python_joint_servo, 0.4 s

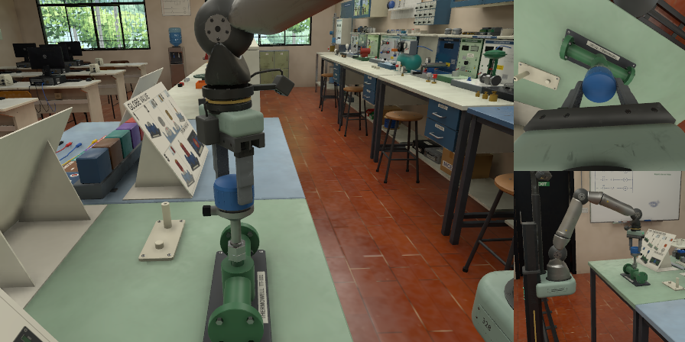R joints 10 18 0 96 0 66 140, 531 -83 208, -1 0 -100, -51 86 0, 59. Torso joints 504. Camera 499 429 428, -1 -93 -36, -100 2 -2
arm.servo_j([0.174, 0.319, 0.007, 1.672, -0.005, 1.156, 2.443])
arm.gripper.move(0.059)
torso.move(0.504)

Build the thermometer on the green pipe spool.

arm.servo_j([0.176, 0.319, 0.010, 1.672, -0.006, 1.156, 2.427])
arm.gripper.move(0.074)
